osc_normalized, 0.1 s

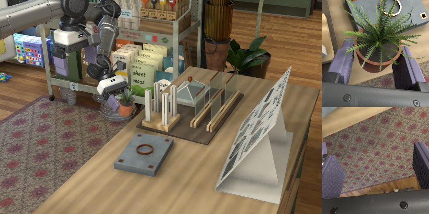R 516 49 390, 0 0 -100, 0 -100 0, 94. L 425 320 127, 81 -16 -56, -19 -98 0, 54. Base. Camera 1369 -676 840, -54 70 -47, 79 61 -1

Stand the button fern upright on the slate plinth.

[0.000, 0.000, 0.000, 0.000, 0.000, 0.000, -1.00, 0.157, -0.077, -0.019, 0.001, 0.001, -0.034, 0.12, 0.000, 0.000, 0.000]
